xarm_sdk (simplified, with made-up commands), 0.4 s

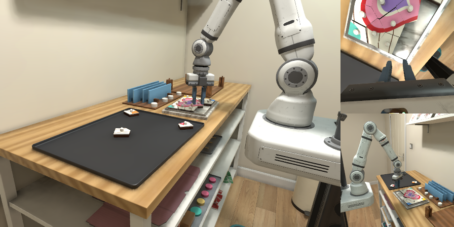R 411 -42 955, 0 0 -100, -81 -59 0, 26. Base. Camera 107 847 1200, 42 -85 -31, -89 -45 4
arm.set_servo_cartesian([411.1, -42.0, 954.6, -179.9, -0.2, -53.7])
arm.set_gripper_position(200)
base.move(0.0, 0.0, 0.0)

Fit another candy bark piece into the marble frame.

arm.set_servo_cartesian([406.5, 60.2, 953.4, -179.6, -0.2, -45.6])
base.move(-0.2, 0.0, 0.0)
